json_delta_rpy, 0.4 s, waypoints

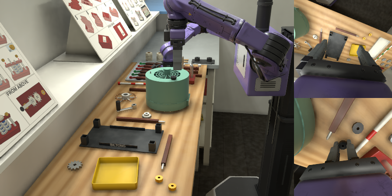R 475 -199 16, 0 0 -100, 60 -80 0, 26. L 443 385 353, 0 0 -100, 0 100 0, 94. Base. Camera 471 1472 704, 7 -91 -41, -100 -6 -3

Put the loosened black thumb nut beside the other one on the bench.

{"right": {"position": {"x": -0.1, "y": 0.1, "z": 0.1}, "grip": 0.47}, "left": {"position": {"x": 0.2, "y": 0.2, "z": -0.1}}}
